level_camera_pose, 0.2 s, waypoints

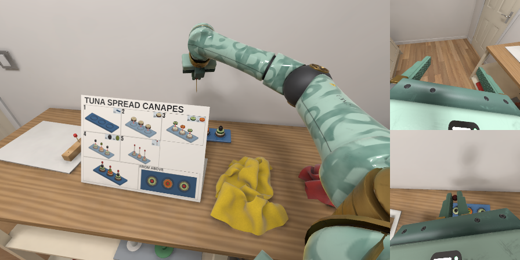R 6 266 684, -7 74 67, 99 -1 11, 12. L -588 210 -267, -81 43 40, 49 12 86, 110. Base. Head -38 38. Camera 534, 0 61 79, 100 0 0
R501566421493574567599499511012 L353552183419543540549512586110 B500500500 E500500

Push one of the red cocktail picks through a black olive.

R500568420491574567599499514009
